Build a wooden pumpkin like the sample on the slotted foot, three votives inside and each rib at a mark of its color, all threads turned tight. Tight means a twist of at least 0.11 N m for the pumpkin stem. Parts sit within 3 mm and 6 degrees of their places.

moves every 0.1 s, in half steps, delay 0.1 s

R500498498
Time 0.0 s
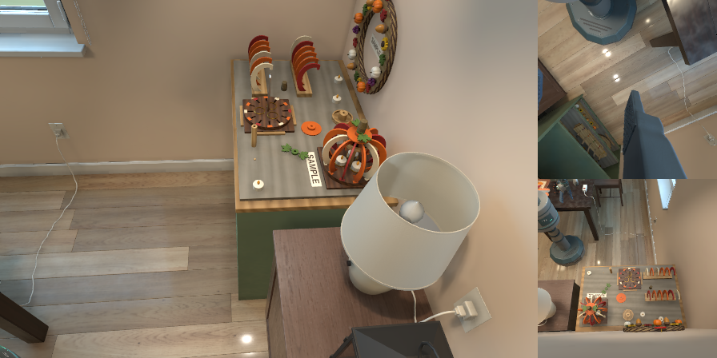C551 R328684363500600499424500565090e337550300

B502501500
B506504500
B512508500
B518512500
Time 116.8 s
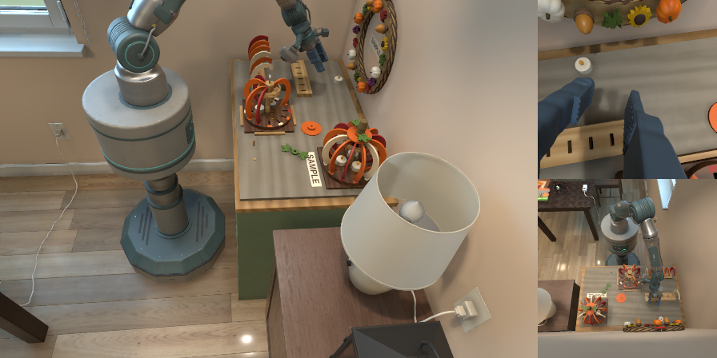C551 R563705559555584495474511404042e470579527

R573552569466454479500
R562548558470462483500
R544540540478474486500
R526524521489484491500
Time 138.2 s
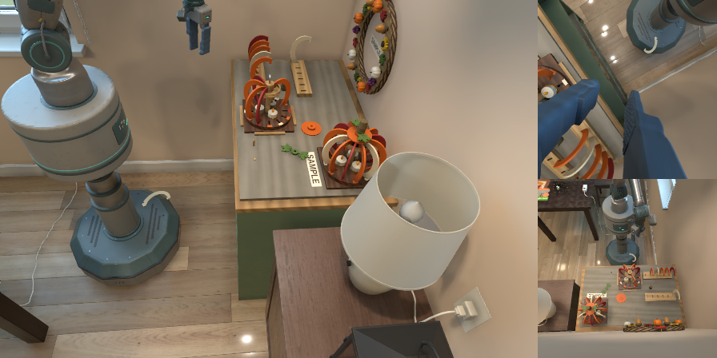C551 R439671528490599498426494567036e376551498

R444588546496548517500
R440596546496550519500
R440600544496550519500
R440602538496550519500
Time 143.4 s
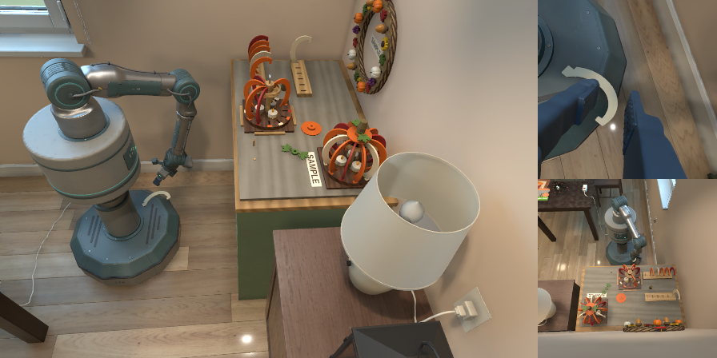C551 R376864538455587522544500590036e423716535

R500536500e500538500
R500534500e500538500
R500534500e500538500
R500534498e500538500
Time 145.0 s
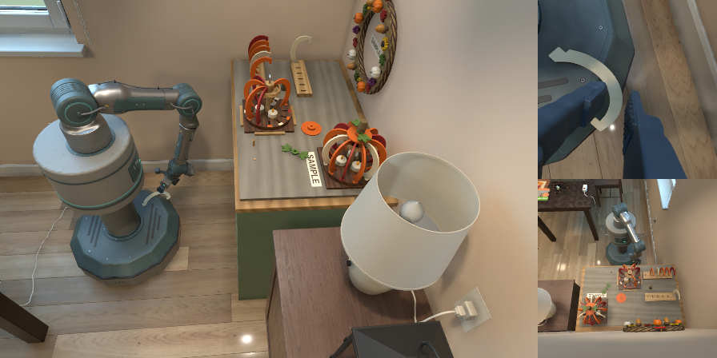C551 R376880536454587519537500593027e424732535

R500498480500466500500
R502500478500462500500
R502500478500460500500
R502502478500460500500
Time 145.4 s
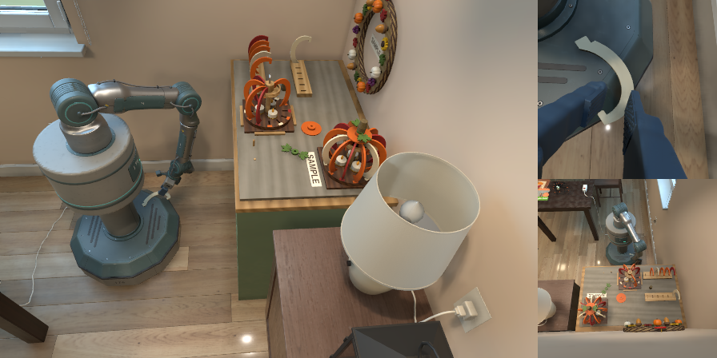C551 R377880532450586506512500599027e423731537

R502502478500462498500
R502502476500462498500
R502502476498460500500
R500504478498460500500
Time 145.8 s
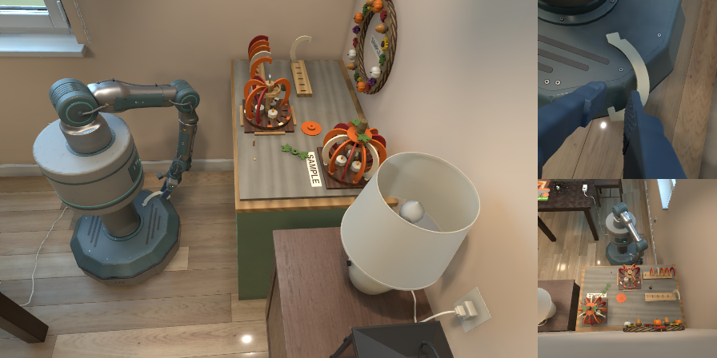C551 R377880527451587492483500598027e421731540

R500506478500462500500
R502508478500462500500
R504510478500462500500
R502512482500468500500
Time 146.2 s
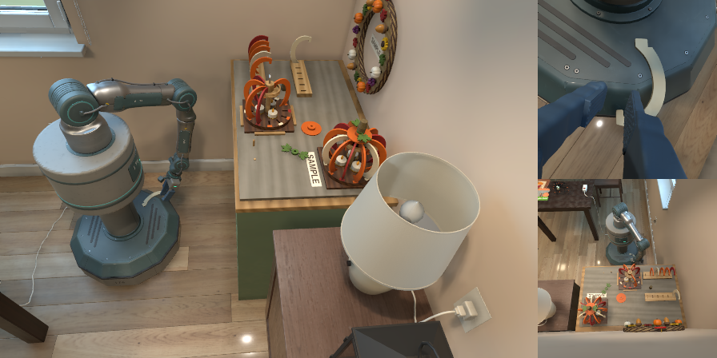C551 R378882522455586477455500589027e417733544

R501512486500476500500
R501510490500484500500
R499508492500490500500
R500504496
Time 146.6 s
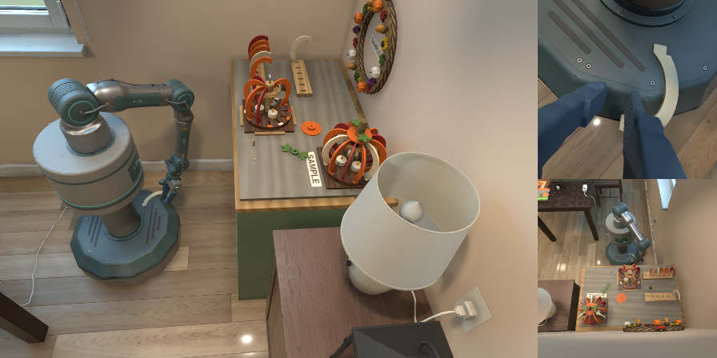C551 R378885519459586470441500581027e414735546

hold
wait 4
R500498502
hold
hold
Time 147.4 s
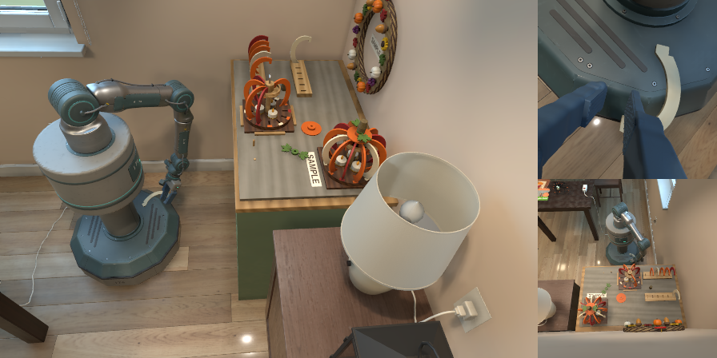C551 R378886519459586470441500580027e413736546

hold
R500500498
R500504496502498498500
R498508496
R498508498
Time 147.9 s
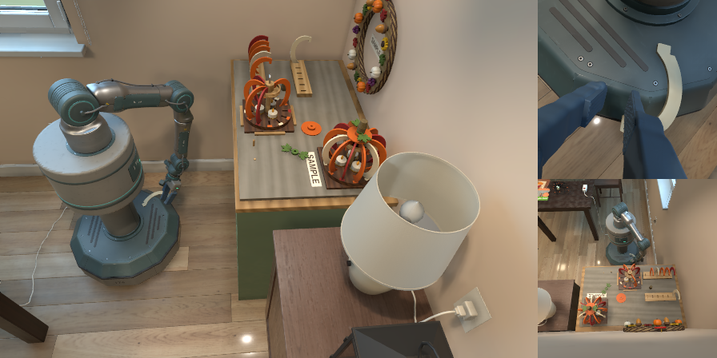C551 R378886519460587470440500580027e413736546

R502504500
R504500504
R507498505
R509498507
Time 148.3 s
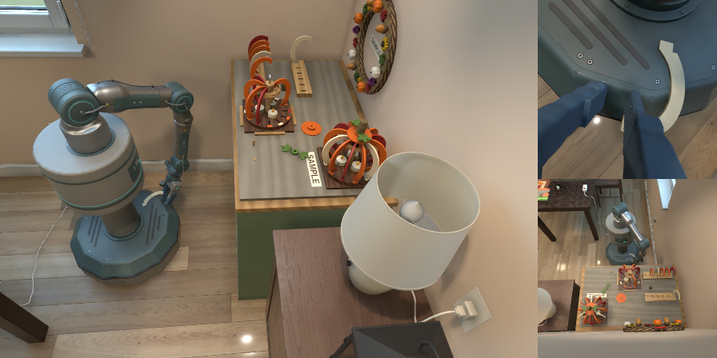C551 R379888520460587470440500580027e413738546

R509498509
R509498509
R509498507
R509498507
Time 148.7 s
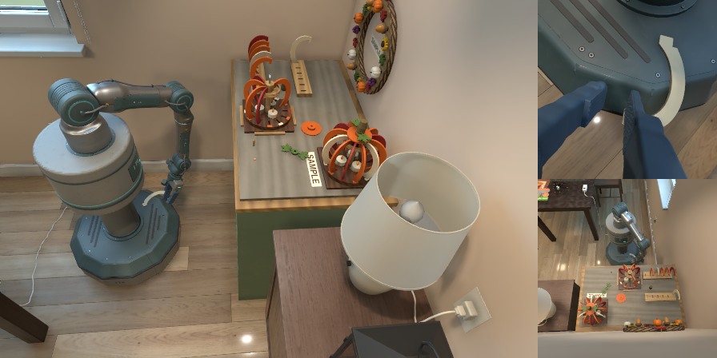C551 R381887521460587470440500580027e413737546

R509498507
R509498507
R507498507
R507498507
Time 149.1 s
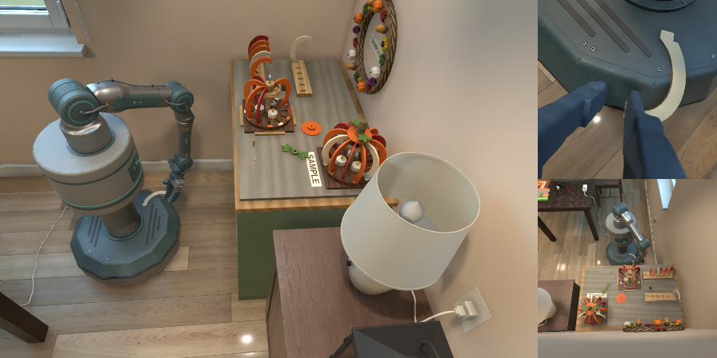C551 R383887523460587470440500580027e413737546

R507498505
hold
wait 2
R498496500
R498492498
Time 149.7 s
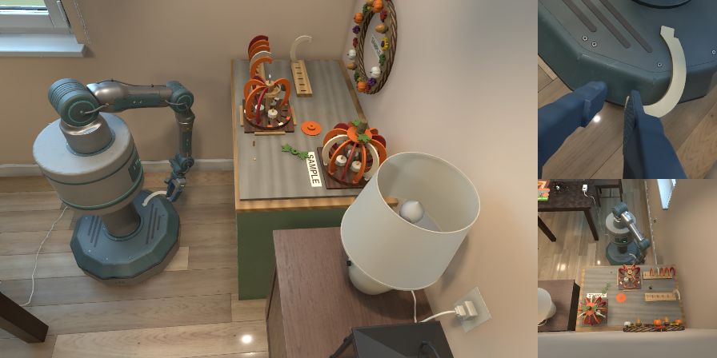C551 R384887524460587470440500580027e413737546

R489492491500496500500
R480494484500494500500
R476498480
R478500480
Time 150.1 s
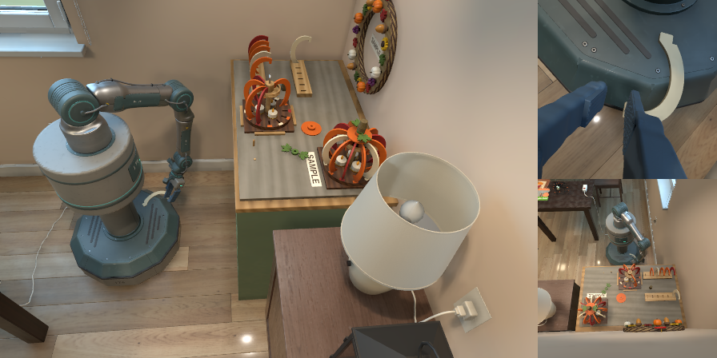C551 R381887522461587469438500578027e413736547

R484502485
R493502493
R498502496
R498502498
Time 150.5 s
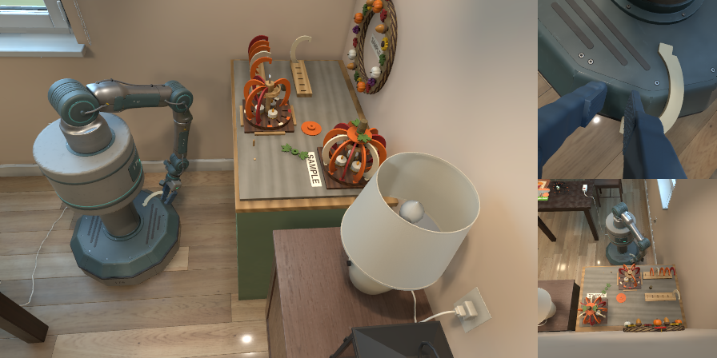C551 R378887519461587469438500578027e412737547

R498502500
R500500500
R502498502
R504498504
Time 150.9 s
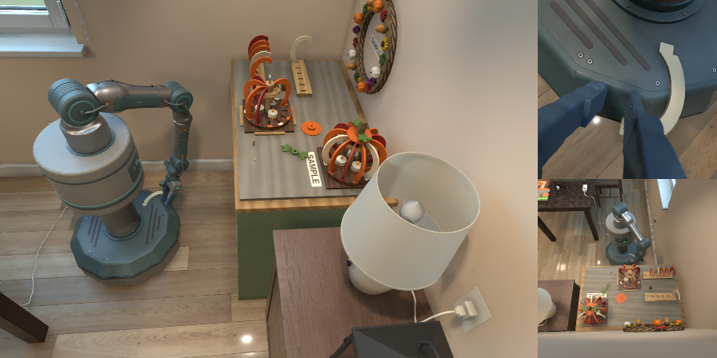C551 R378888519461587469438500578027e412738547

R507498505
R507498505
R507498507
R507498505
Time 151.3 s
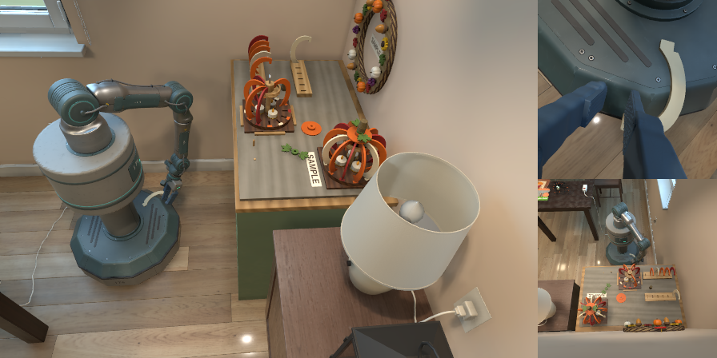C551 R379888520461587469438500578027e412738547

R507498505
R507498505
R507500507
R507500507
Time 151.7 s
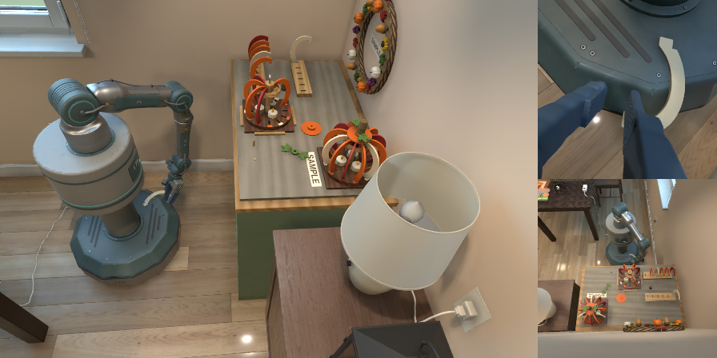C551 R381888522461587469438500578027e412738547

hold
hold
hold
R502494500
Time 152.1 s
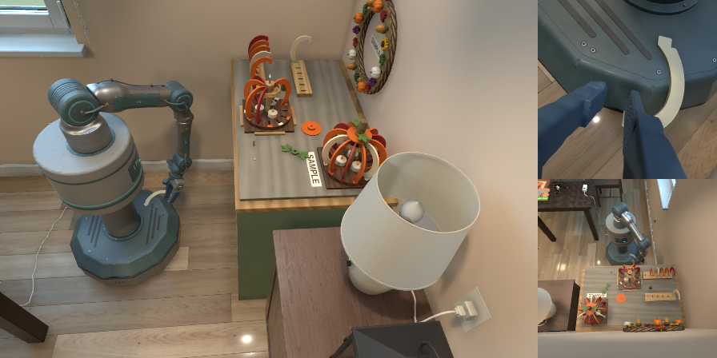C551 R381888522461587469438500578027e412737547

R500488500
R492490501500504500500
R484494506500510500500
R473496511500520500500
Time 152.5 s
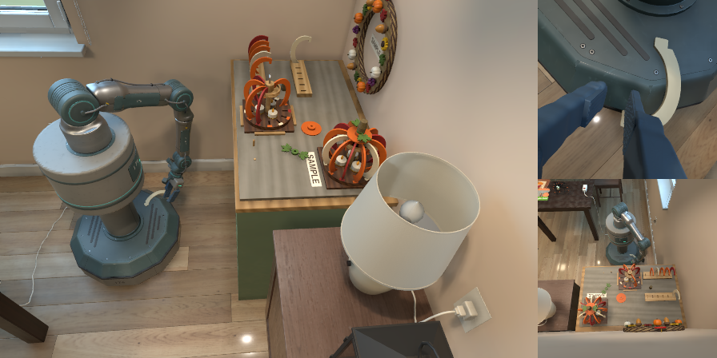C551 R381886523460587470440500580027e412736547

R464496518500528500500
R456496521500532500500
R454496521500534500500
R456498519502532500500
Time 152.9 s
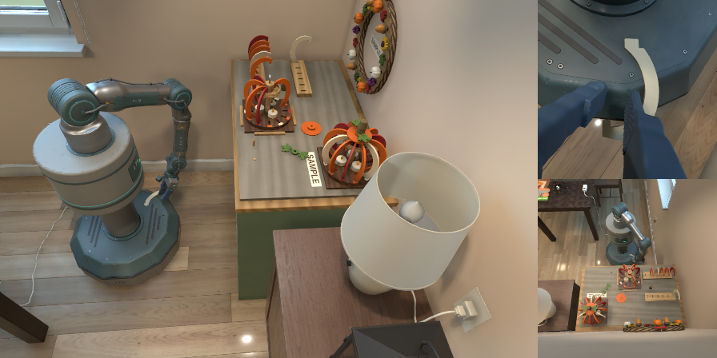C551 R372886527455587478457501590027e411736549

R460500518502530500500
R471500515500524500500
R483502510500516500500
R490504503502508500500
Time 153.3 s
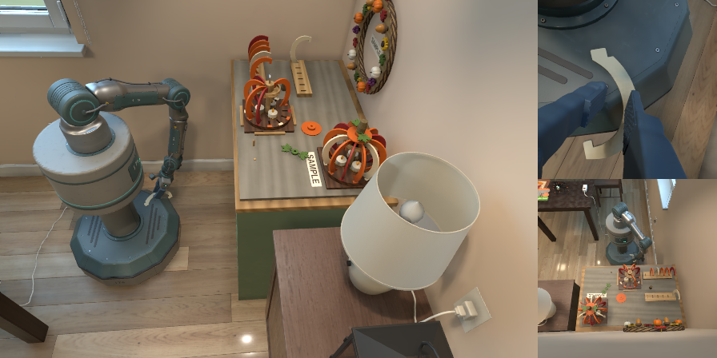C551 R365886530452587487475501597027e409737551

R496506500
R498504500
R500502500
R502502498
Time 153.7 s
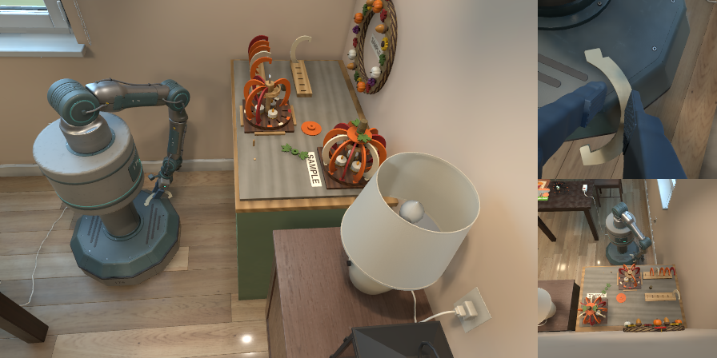C551 R365888531452587489477500597027e408739550

R504502496500498500500
R507502493500494500500
R511502493500494500500
R513502491500492498500
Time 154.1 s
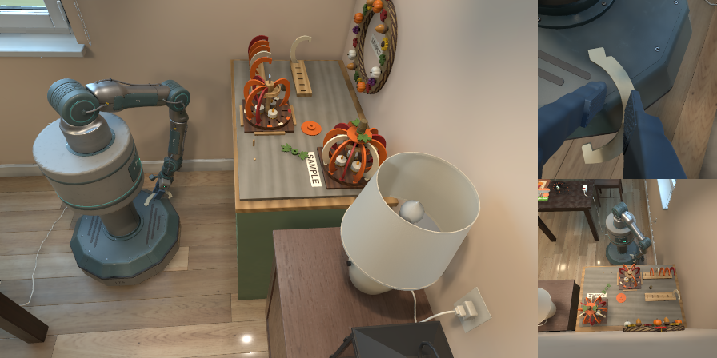C551 R365887530452587488475500597027e409739550

R515502488500490498500
R517502488500490498500
R515500486500490498500
R515500486500490500500
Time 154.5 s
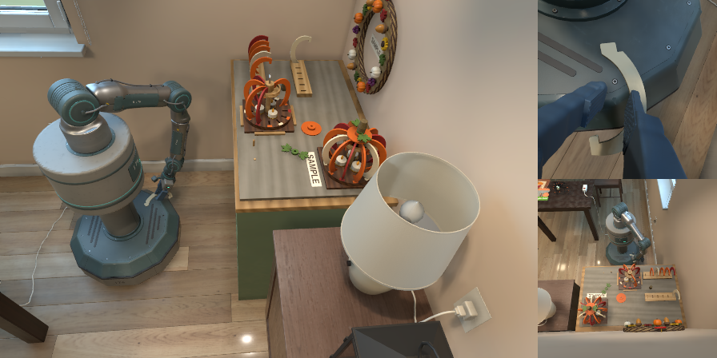C551 R369888528453587485469500595027e410738548

R513498487498490500500
R513498489498492500500
R513498491500492498500
R511498491500492500500
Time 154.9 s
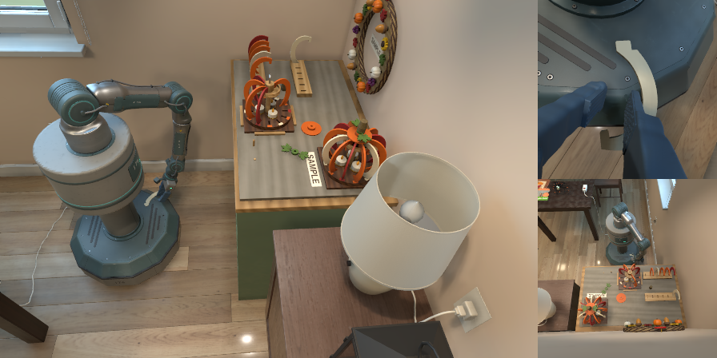C551 R372888525454587481462500593027e412739547

R507498491500494500500
R505498491500496500500
R503496494500496500500
hold
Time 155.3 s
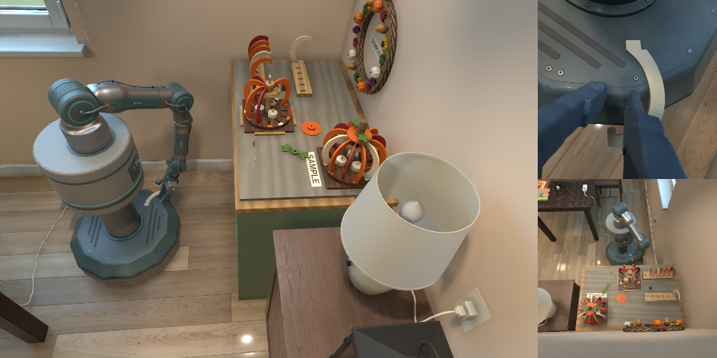C551 R374888523455587479458500591027e413738546

R500498498
hold
hold
R500492500
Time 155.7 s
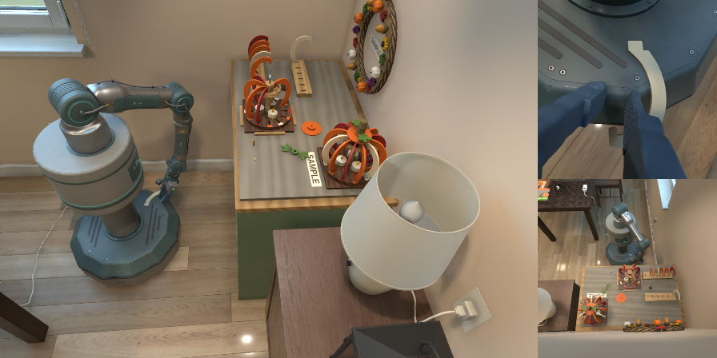C551 R374888523455587479458500591027e413738545

R502486500
R506488501500496498500
R514494501500492498500
R526496501500484500500
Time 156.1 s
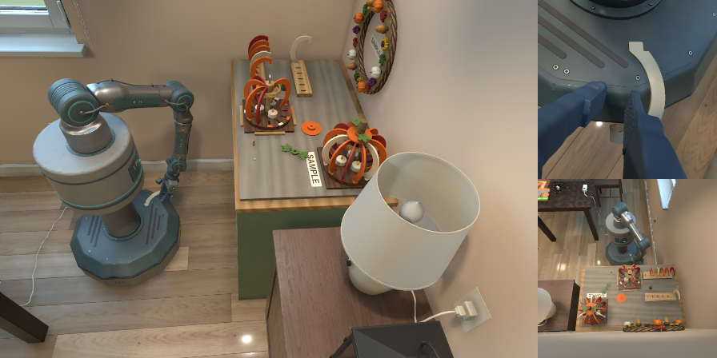C551 R375886523456587478456501590027e413737546

R536496502502478502500
R545498504500474500500
R546500501500472500500
R547502503500472498500
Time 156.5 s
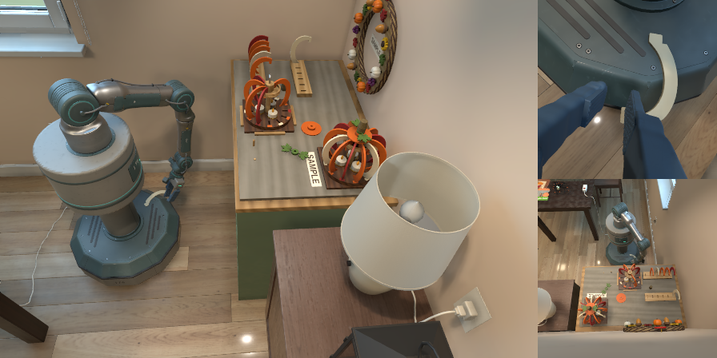C551 R383886524460587471441500581027e414736546

R540504502500476498500
R528504501500482500500
R518506500500488500500
R508510501
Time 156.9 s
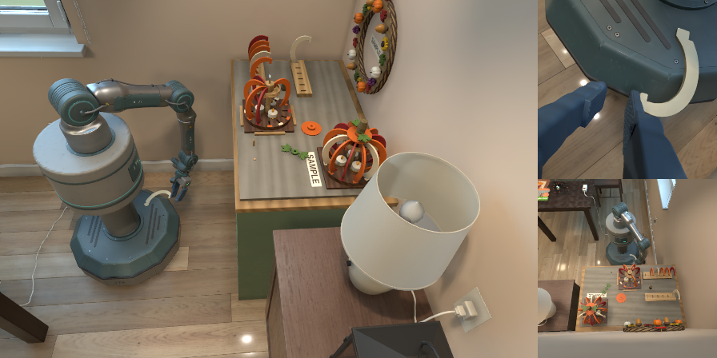C551 R391887524465587465429500571027e413737546

R502514500
R500512500
R498508498
R500504500
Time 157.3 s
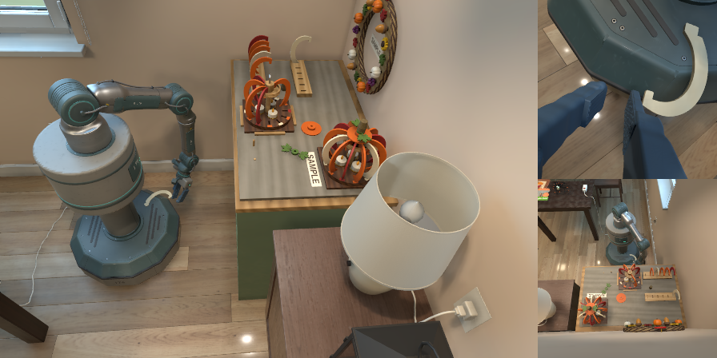C551 R391890524465587464428500570027e412739545

R500502502
R496500504500498500500
R491498509500494500500
R493498511500490500500
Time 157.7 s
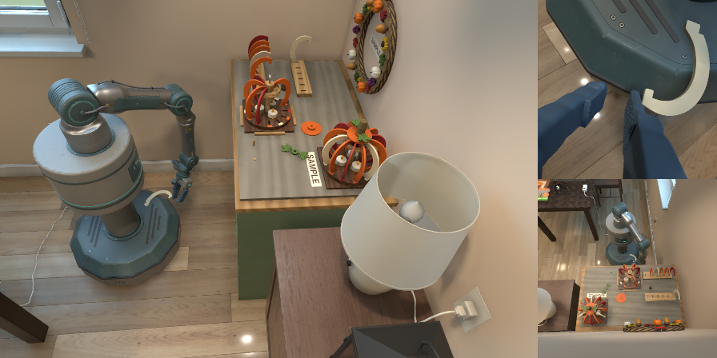C551 R391891525466587464428500569027e411740546

R497500512500488500500
R497502514500486500500
R496502517500484498500
R496502519502482500500
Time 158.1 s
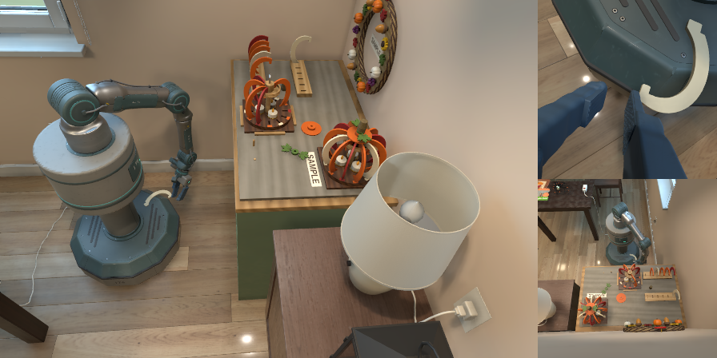C551 R390892528470587460421500562027e408741549

R494500521502480500500
R494498521500478500500
R494498521500478500500
R494498519500478500500
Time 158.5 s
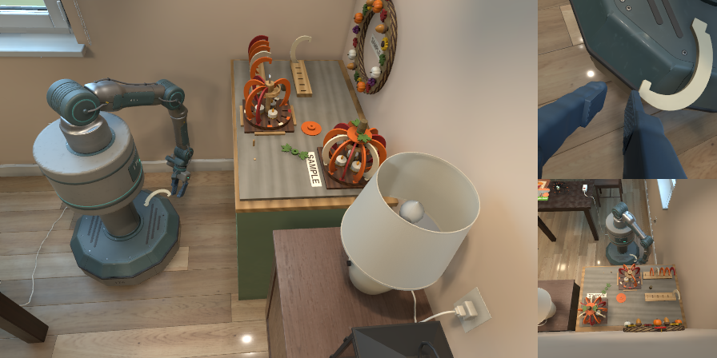C551 R389892533476587456413500548027e401741555

R492498519500480500500
R492498519500480500500
R492498519500478500500
R490498519500480500500
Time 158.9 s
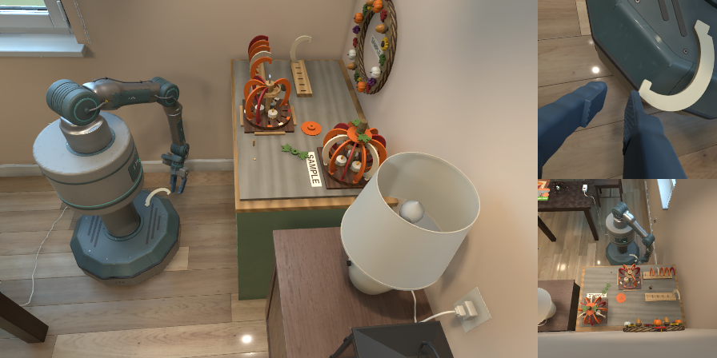C551 R388892537483587453406500534027e395742559

R492498517500482500500
R493498513502484500500
R493496511502488500500
R495496509500492500500
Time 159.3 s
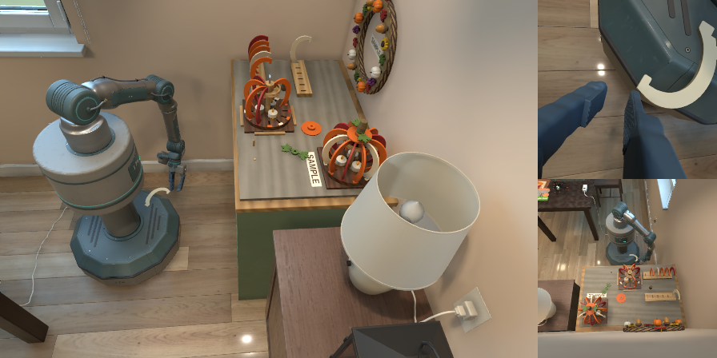C551 R386892540490587451402500521027e389742563

R497498506500494500500
R498500502500496500500
R498498500
hold
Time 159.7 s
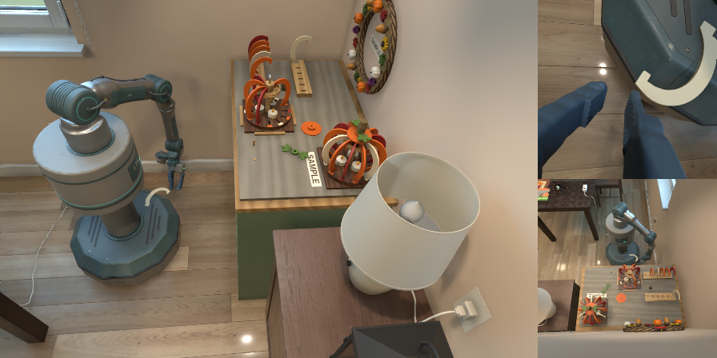C551 R385892541492587451402500517027e386742564

hold
R506498497500506500500
R513498493500514500500
R520498484502522500500
R522498476502528500500
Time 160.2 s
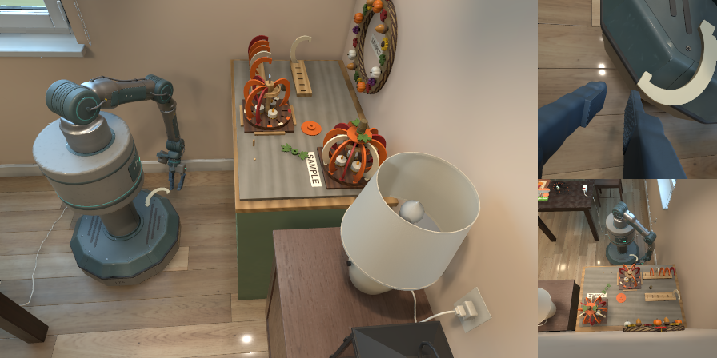C551 R387892541489587451402500522027e389742563

R519498472500530500500
R513498471500528500500
R501498474500524500500
R490496477500520500500
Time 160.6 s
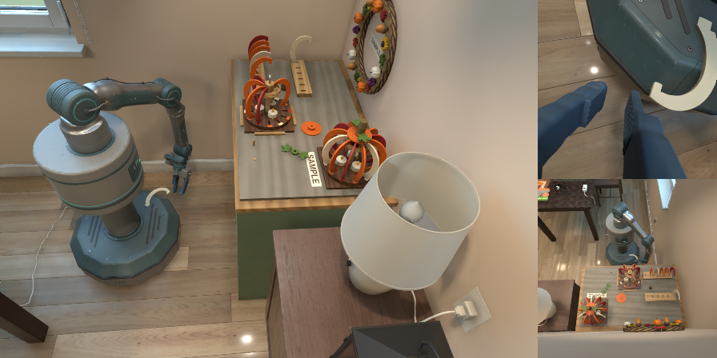C551 R391892535479587455409500542027e399742556

R480494482
R477494486
R483494494
R492496501500498500500
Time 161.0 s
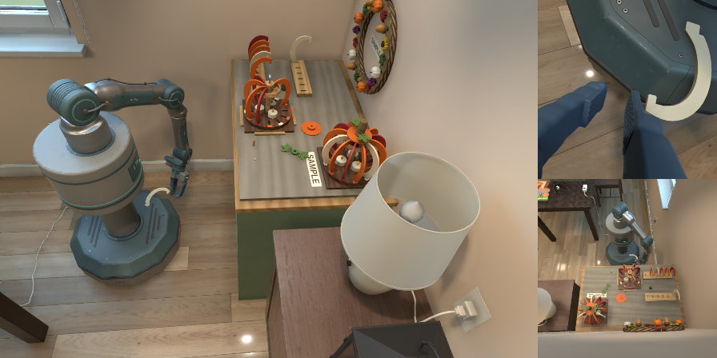C551 R387891531475587457413500550027e401741555

R494498505
R492498505
R491498507500496500500
R491498511500490500500
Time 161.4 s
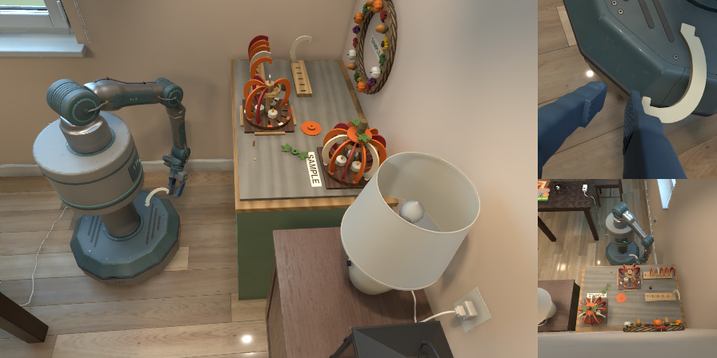C551 R386891532475587457413500549027e399741557

R491500513500488500500
R489500515500488500500
R489500513500490500500
R489500513500490500500
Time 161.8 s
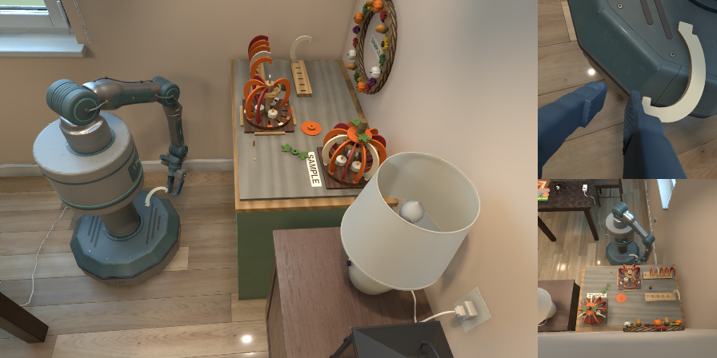C551 R384892535479587455409500542027e395741560

R489500511500488500500
R487498511502488500500
R487498511502490500500
R489498511500490500500
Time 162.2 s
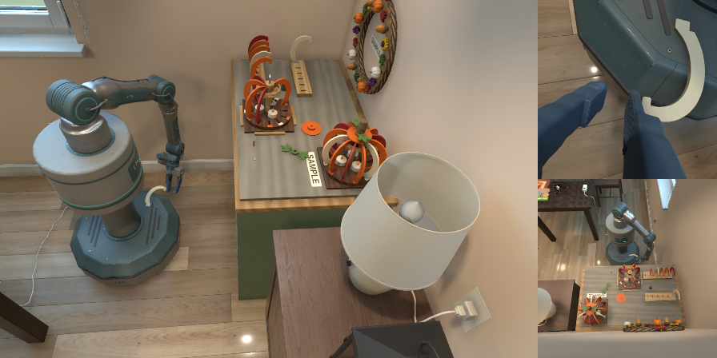C551 R381892537483587453406500534027e390742563

R493498507
hold
hold
R504498498
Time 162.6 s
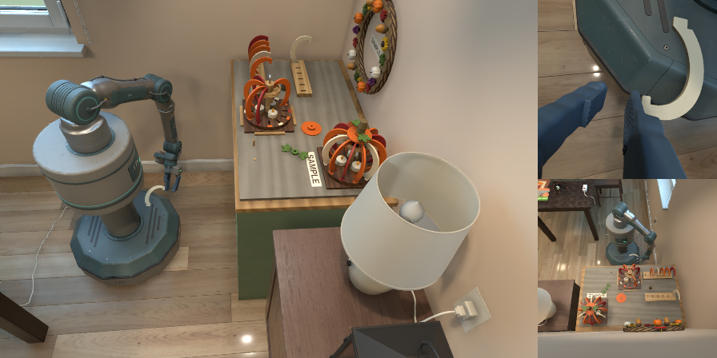C551 R380892539485587452405500530027e387742564

R506498497500502500500
R501492492500516500500
R492488485502532500500
R488486481502540500500
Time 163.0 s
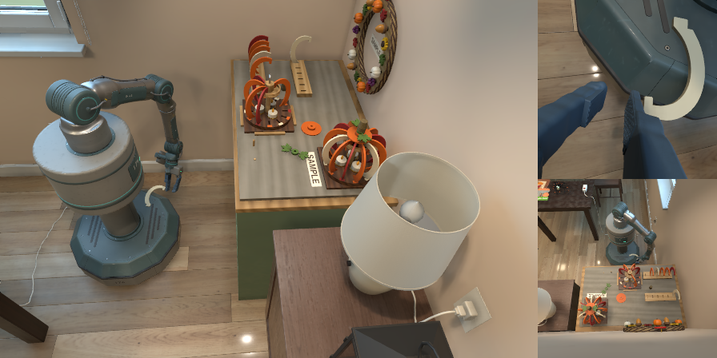C551 R380892538483587453406500535027e389741563

R486486481500544500500
R484486483500544500500
R484488485500540500500
R489492491500524500500
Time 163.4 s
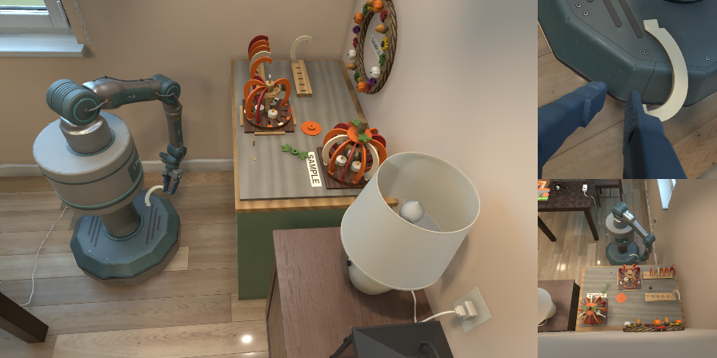C551 R377889534469587461422500562027e398738559

R494498499500508500500
R493500507500504500500
R489500511500508500500
R489500511500518500500
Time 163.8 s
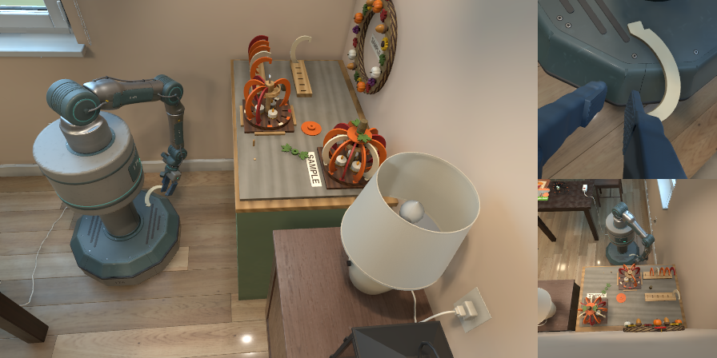C551 R375889534465587465430500571027e400738558

R487500511500526500500
R487498511500528500500
R487498511500528500500
R487500511502526500500
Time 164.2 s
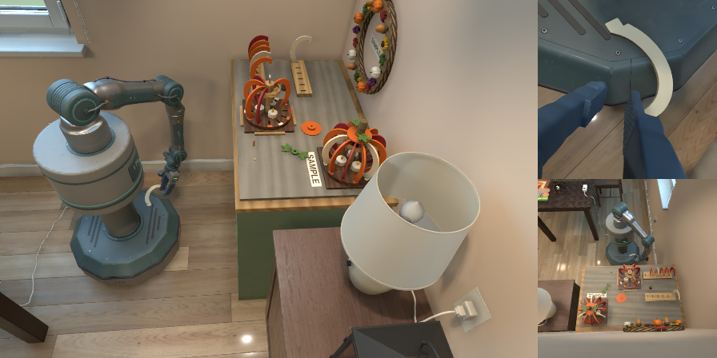C551 R373889537460587471442500582027e401738557

R487500511502522500500
R487498511500520500500
R487498509500520500500
R487500511500518500500
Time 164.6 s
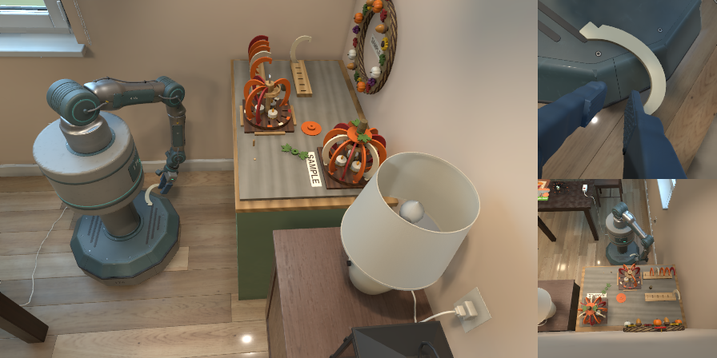C551 R370889539455587479457500591027e402738556

R487500511502516500500
R493498509502510500500
hold
hold
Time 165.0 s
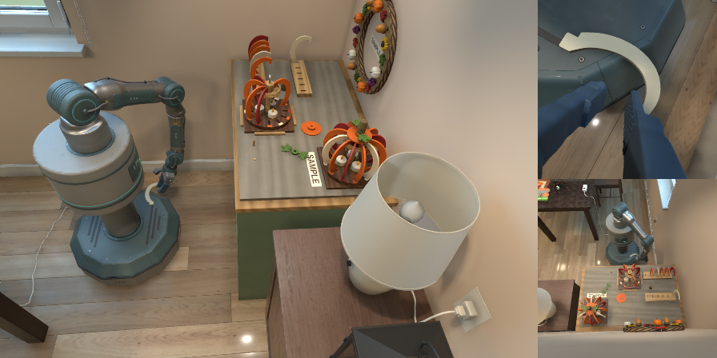C551 R368889541453587484468500595027e402739556

hold
R498498500
R496498502
R495496507
R493496509
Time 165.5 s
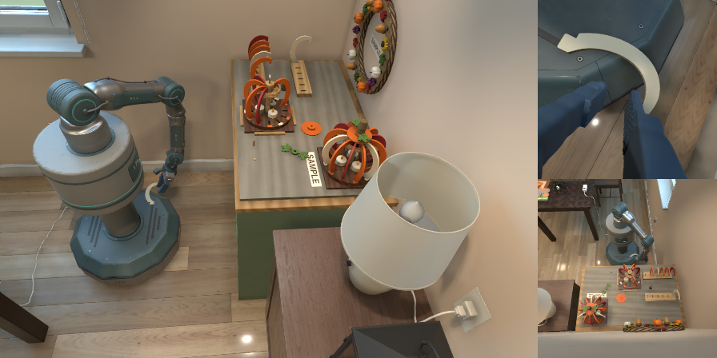C551 R367889542453587485468500595027e402739556

R491496511
R489498513
R489498513
R489498513
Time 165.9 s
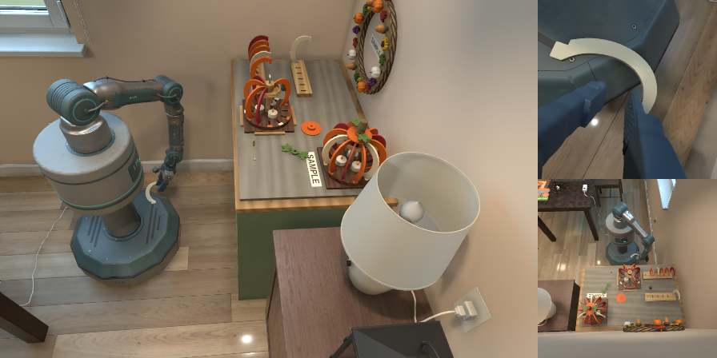C551 R366889544453587484468500595027e399738558

R489498513
R489498511
R489498511500492502500
R489498511500484502500
